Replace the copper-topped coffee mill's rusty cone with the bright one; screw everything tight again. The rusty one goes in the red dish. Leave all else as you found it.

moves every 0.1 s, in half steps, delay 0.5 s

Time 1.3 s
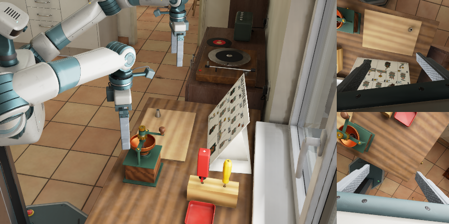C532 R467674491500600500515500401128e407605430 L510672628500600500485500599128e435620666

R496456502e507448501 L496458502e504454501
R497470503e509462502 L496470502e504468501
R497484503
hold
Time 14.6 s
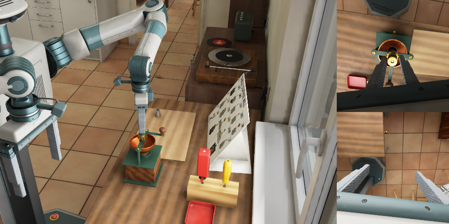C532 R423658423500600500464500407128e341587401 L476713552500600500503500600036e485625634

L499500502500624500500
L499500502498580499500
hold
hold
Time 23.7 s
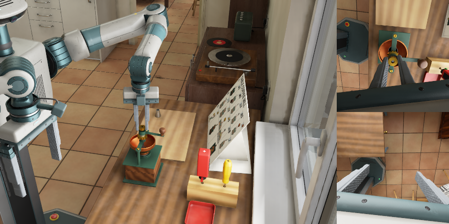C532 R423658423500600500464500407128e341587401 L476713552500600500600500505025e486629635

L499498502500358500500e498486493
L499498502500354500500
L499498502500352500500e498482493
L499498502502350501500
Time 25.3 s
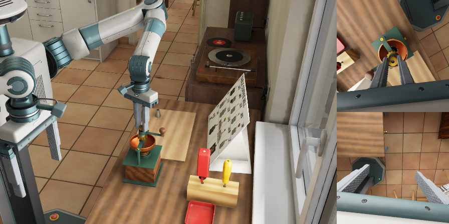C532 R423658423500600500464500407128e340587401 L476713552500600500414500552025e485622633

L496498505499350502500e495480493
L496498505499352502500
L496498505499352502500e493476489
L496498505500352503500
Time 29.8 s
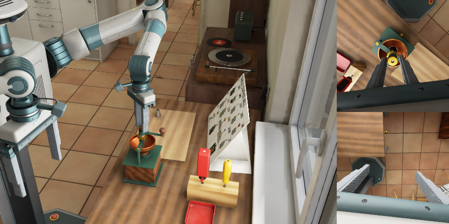C532 R423658423500600500464500407128e341587401 L476713552500600500453500588036e485623634

L499498502501648498500
L499498502501648498500
L497500500498624499500e503510500
L499500502500580500500
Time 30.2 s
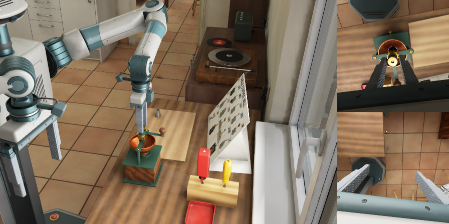C532 R423658423500600500464500407128e341587401 L476713552500600500533500594036e486625634

L499498502
hold
hold
hold
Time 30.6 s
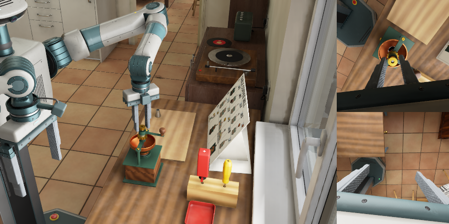C532 R423658423500600500464500407128e341587401 L476713552500600500592500539036e486628635

L499500502498500499476
hold
hold
L497500503500500500500
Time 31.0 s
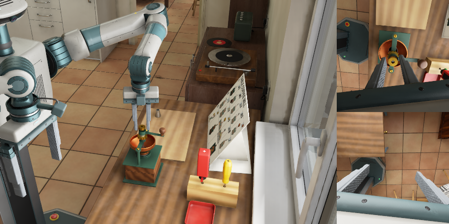C532 R423658423500600500464500407128e341587401 L476713552500600500600500505036e486628635

L497500503500492500500
L497500503500454500500
L497498503500408500500
L499498502500374500500e500492494
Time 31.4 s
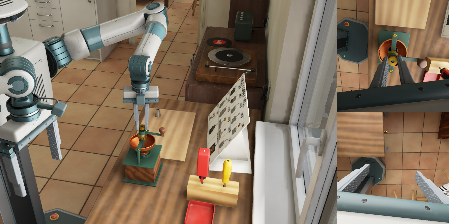C532 R423658423500600500464500407128e341587401 L476713552500600500600500505024e486628635

L499498502500358500500
L499498502500354500500e498482493
L499498502500352500500
L499498502500350500500e498484493
L499498502500350500500e498486493
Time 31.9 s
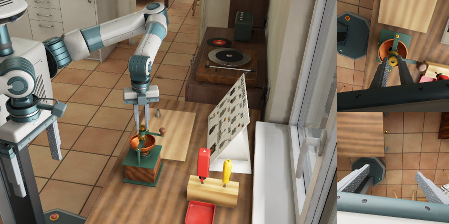C532 R423658423500600500464500407128e341587401 L476712552500600500597500524024e486628635

L500498503499350502500e495484496
L499498504499352502500
L499498504500352500500e497484497
L499498504500350500500
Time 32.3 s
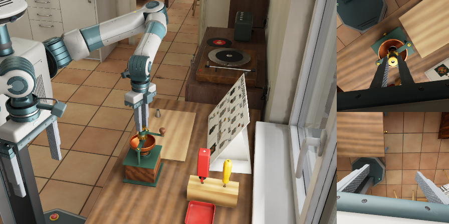C532 R423658423500600500464500407128e341587401 L476712552500600500551500586024e486626634

L499498504500350500500e495482493
L499498504500350500500
L499498504500352500500e495480493
L498498506502352501500
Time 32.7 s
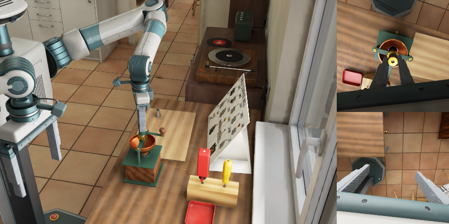C532 R423658423500600500464500407128e341587401 L476712552500600500470500595024e485624634

L498498506502352501500e497480492
L498498506502350501500
L497498503500350500500e495480490
L497500503500350500500
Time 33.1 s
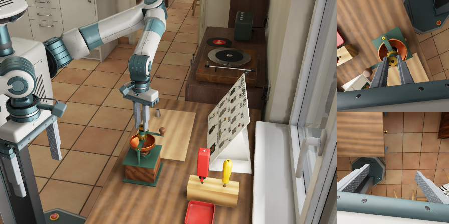C532 R423658423500600500464500407128e340587401 L476712552500600499409500542024e485621633

L497500503500352500500e495478490
L497500503500352500500
L497500503500352500500
L497498503500350500500e495478490
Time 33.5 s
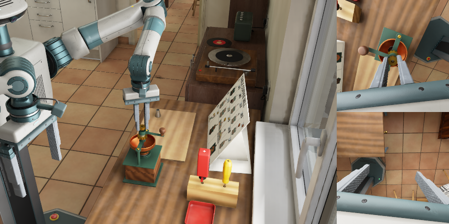C532 R423658423500600500464500407128e341587401 L476712552500600500408500462023e484618632

L497498503500350500500
L497498503500350500500e493474486
L497498503500352500500
L497498503500358500500e493476486
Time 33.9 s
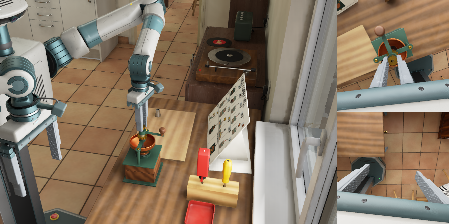C532 R423658423500600500464500407128e341587401 L476712552500600500466500406023e483615631

L497498503500398500500
L497500503500442500500
hold
hold
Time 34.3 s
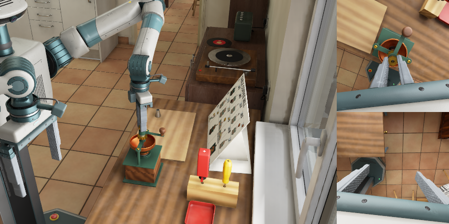C532 R423658423500600500464500407128e341587401 L476712552500600500547500412023e482611630

hold
hold
L497500503500500500513
hold
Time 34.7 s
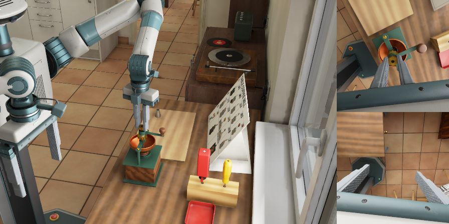C532 R423658423500600500464500407128e341587401 L476712552500600500590499456023e481608629

hold
hold
L499498502500524500500
L499498502500564500500e505510504
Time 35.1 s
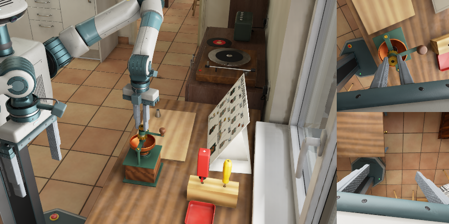C532 R423658423500600500464500407128e340587401 L476712552500600500591499459023e481608628

L499498502500602500500
L499498502500626500500
L499498502500634500500e508522506
L499498502500636500500
L499498502500636500500
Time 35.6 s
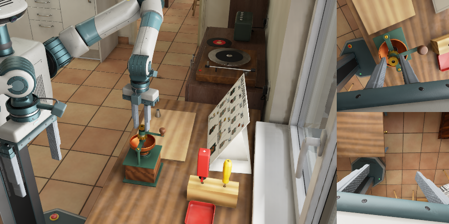C532 R423658423500600500464500407128e341587401 L476712552500600500591500458036e481608629

L499498502500636500500e506522508
L499500502500636500500
L499500502500636500500e506518505
L499498502500636500500
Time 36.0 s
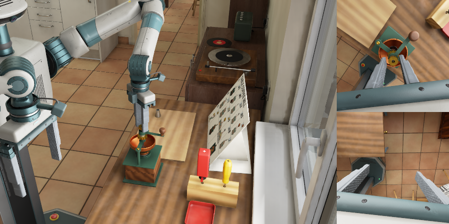C532 R423658423500600500464500407128e341587401 L476712552500600500549500413036e482611630

L499498502500636500500e506516505
L497500503500636500500
L497500503500636500500e505518507
L497500503500636500500
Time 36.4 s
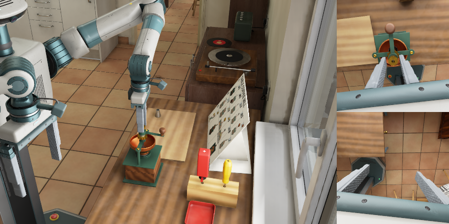C532 R423658423500600500464500407128e341587401 L476712552500600500476500403036e483614631

L499498502499636502500e503514503
L499498502499636502500
L499498502500636500500
L499498502500638500500e506518502
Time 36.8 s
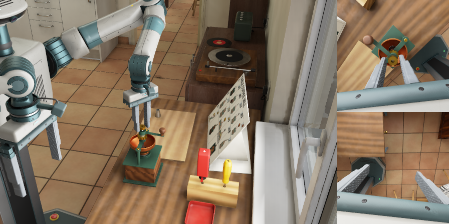C532 R423658423500600500464500407128e341587401 L476712552500600500416500446036e484617632

L497498500500638500500
L499498502500614500500
L499500502500572500500
L499500502500534500500
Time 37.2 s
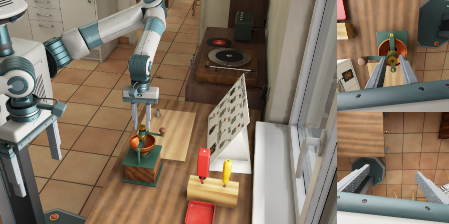C532 R423658423500600500464500407128e341587401 L476712552500600500402500519036e484620633

hold
hold
hold
L499498502500500500476
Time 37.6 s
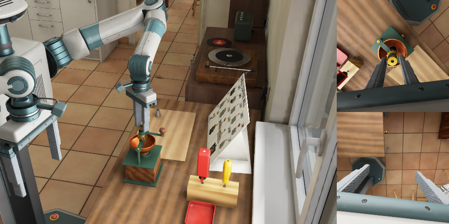C532 R423658423500600500464500407128e341587401 L476712552500600500441500581036e485623634

hold
hold
hold
L497498503500492500500
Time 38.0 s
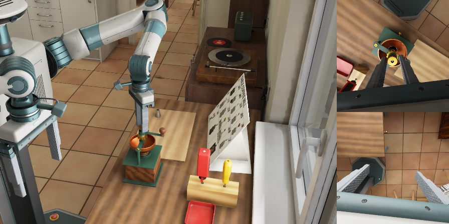C532 R423658423500600500464500407128e341587401 L476712552500600500454500589036e485624634

L497498503500458500500e498490496
L497498503500416500500
L497498503500384500500e497482495
L497498503500370500500
L497498503500366500500e497484495
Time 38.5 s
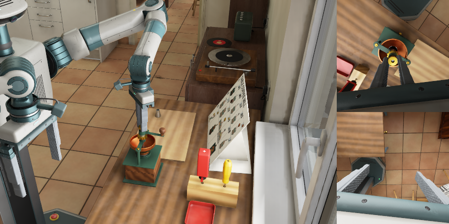C532 R423658423500600500464500407128e340587401 L476712552500600500454500589024e485624634

L497498503500364500500
L497498503500364500500e495482493
L497498503500362500500
L497498503500362500500
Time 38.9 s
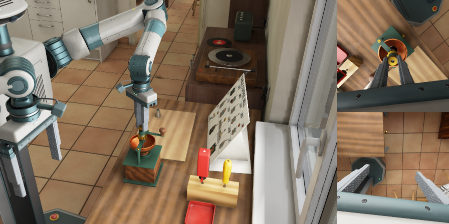C532 R423658423500600500464500407128e340587401 L476712552500600500426500567024e485622633

L497498503500364500500e495480490
L497498503500364500500
L497498503500364500500
L497498503500362500500e495482490
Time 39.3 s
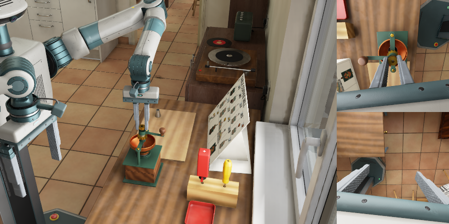C532 R423658423500600500464500407128e341587401 L476712552500600500400500499024e484620633

L497498503502364501500
L497498503502364501500
L497498503500364500500e496480489
L499498504500364500500
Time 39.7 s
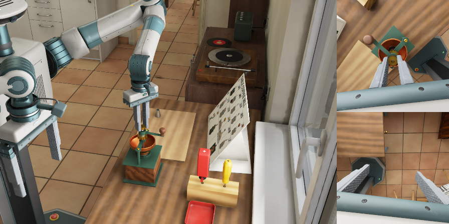C532 R423658423500600500464500407128e340587401 L476712552500600499429500430024e483616632

L499498504500364500500e493474486
L499498504500362500500
L497498503500370500500
L497494503502406501500
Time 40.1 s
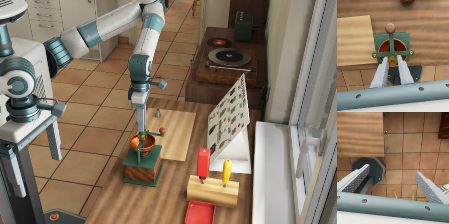C532 R423658423500600500464500407128e340587401 L476712552500600500497500400024e483614631

L497492503502446501500
L497492503
L497494503500494500500
hold
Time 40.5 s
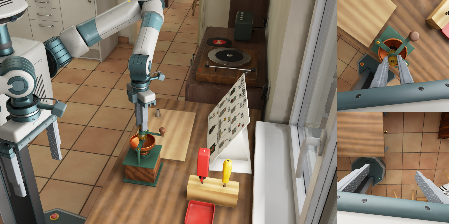C532 R423658423500600500464500407128e341587401 L476712552500600499567499425023e481610630

hold
hold
L497488503
L498478506500502500500e492486503
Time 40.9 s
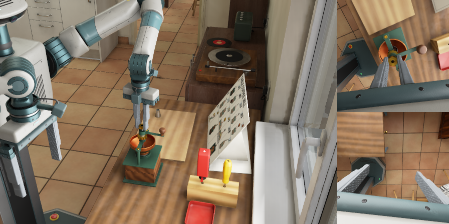C532 R423658423500600500464500407128e341587401 L476711552500600500591500459023e481608629

L496464523500512500500
L497458547500522500500
L494470584500532500500
L491490616500538500500e460560637
L490514636500544500500e453590654
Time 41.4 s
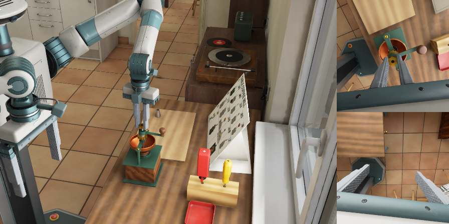C532 R423658423500600500464500407128e340587401 L476711552500600500591500459023e481608629

L489534640500548500500e447618657
L491552634503550500500e445620639
L490566620503552500500e443624620
L491582606503552500500e443614598
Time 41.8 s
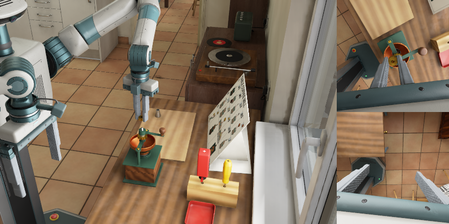C532 R423658423500600500464500407128e341587401 L475705560500600500586500449023e477606637

L492596590501552498500
L493610576501550498500e452594562
L492622564501550498500
L494632550501550498500
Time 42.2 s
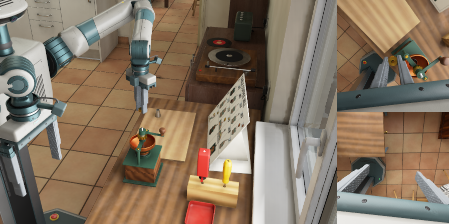C532 R423657424500600500464500407128e341587401 L474711582500600499569499428023e468623663

L496638539500548500500
L496640526498546499500
L497636516498542499500e523538483
L496620507498530499500e524538478
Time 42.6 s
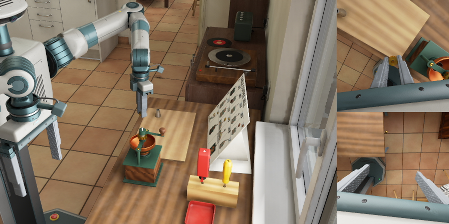C532 R423657423500600500464500407128e341587401 L473727596499600500546500411023e459640677

L497598503500518497500e520544483
L496568502e509540492
L497544500e504534495
hold
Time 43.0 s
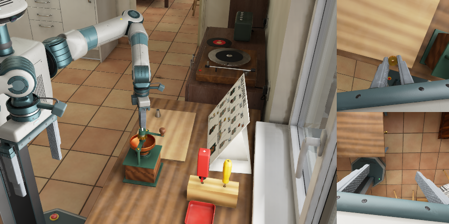C532 R423658423500600500464500407128e341587401 L472749602499600500521500402023e457651680

hold
hold
hold
hold
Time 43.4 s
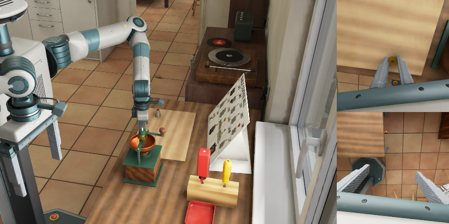C532 R423658423500600500464500407128e341587401 L472765603500600500510500400023e460657677

hold
L497500500500500500521
hold
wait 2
L500494500
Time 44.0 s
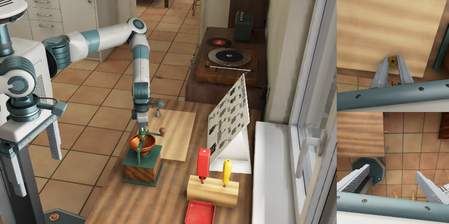C532 R423658423500600500464500407128e341587401 L472767603500600500510500401023e460660677

L500484500
L500466500
L497442500
L498416499500502500500
L497390497500506500500
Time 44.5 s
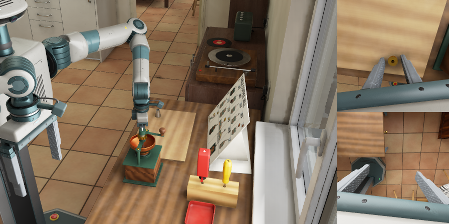C532 R423658423500600500464500407128e341587401 L472767603500600500510500400044e460660677

L501372490500510500500e483462517
Re503496500 L499362483500512500500e492456506
L499362470500514500500
L499364457502516501500
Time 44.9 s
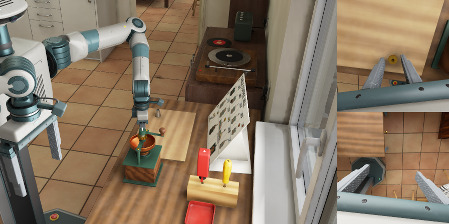C532 R423658423500600500464500407128e341587401 L472763603500600500510500400044e458658678

L501370440502516501500
L503378426502516501500
L503392410502516501503e576432420
L504404396500518500500e580424406
